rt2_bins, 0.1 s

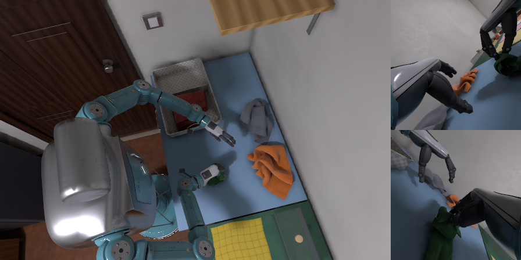R 465 -29 864, 48 8 -87, 86 14 49, 2, tips 15 36 126, 22 53 126, 4 54 127. L 549 94 887, 38 -52 -77, -44 63 -64, 90, tips 15 6 124, 21 -99 126, 4 -99 125. Base. Camera 358 -256 2044, 5 37 -93, 95 -32 -7

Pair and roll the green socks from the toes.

0 124 127 127 129 121 132 255 128 128 128 128 128 128 128 128 128 128 128 128 128 128 128 16 128 128 128 128 128 128 128 128 128 128 128 128
